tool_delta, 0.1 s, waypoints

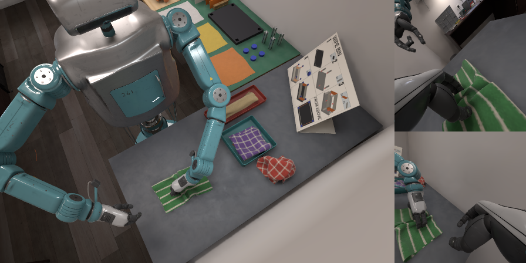R -281 859 89, 32 90 29, 80 -9 -59, 17, tips 15 24 124, 15 69 125, 7 43 74. L -119 1006 204, -1 100 -1, 87 1 50, 38, tips 15 -22 124, 21 -77 125, 4 -74 125. Base. Camera 1781, -4 90 44, 100 5 0

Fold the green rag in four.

R500500501500500500499t501499500i500500500m500500500 L500502503499500500524t500516500i500491501m500488501 B501500500
